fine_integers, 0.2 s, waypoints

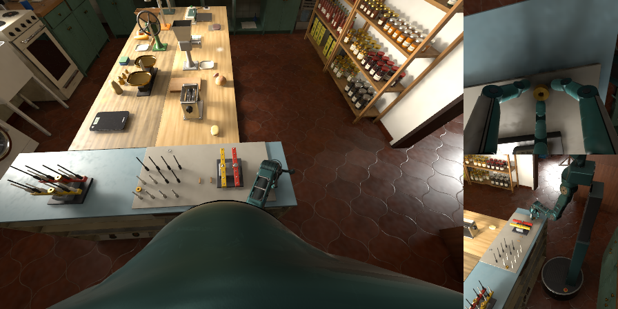R 445 -233 26, 0 0 -100, -73 69 0, 41, tips 0 -29 153, 25 15 152, -25 14 153. Base. Camera 99 -7 863, 53 -5 -85, -10 -100 0
44467,-23314,2600,12434,-28832,53,4149,0,-2884,15282,2541,1467,15246,-2508,1448,15258,0,0,0

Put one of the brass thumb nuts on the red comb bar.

44457,-23308,2608,12437,-28833,50,3576,0,-2284,15282,2141,1267,15246,-2008,1148,15258,1,0,1
